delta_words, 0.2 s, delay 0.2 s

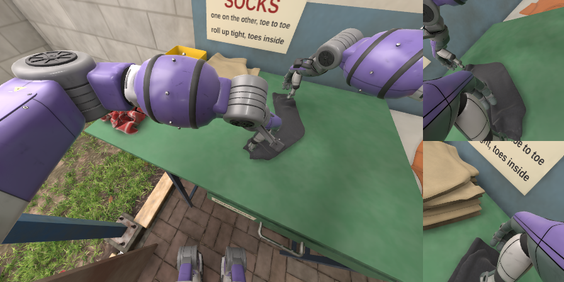R 311 355 497, 0 100 0, 7 0 100, 47, tips 15 16 124, 21 79 126, 4 78 126, -12 79 122. L 147 354 243, 0 100 0, -78 0 -63, 51, tips 14 -14 124, 21 -80 125, 4 -80 125, -13 -80 121. Base. Head 0 55. Camera 1235, 0 82 57, 100 0 0

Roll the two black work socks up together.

R up 13 near 1 tipaway 0 open 5t500497499i500501500m500502500r500503500 L left 2 up 12 tipaway 0 open 1t500501500i500501500m501501500r500499500 B500500500
